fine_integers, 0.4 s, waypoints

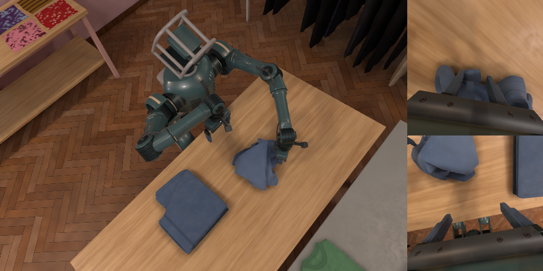R 331 -120 1031, 0 0 -100, 0 -100 0, 110. L 580 32 843, 0 -1 -100, 41 -91 1, 50. Base. Camera 817 -534 2135, -41 28 -87, 72 68 -12
33132,-12005,103087,-31411,4,8,11000,58048,3190,84296,30641,6557,4,4955,0,0,0

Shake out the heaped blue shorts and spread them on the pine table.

33132,-12006,103088,-31411,4,8,11000,57507,3130,83911,30641,6539,11,4555,-3,0,0
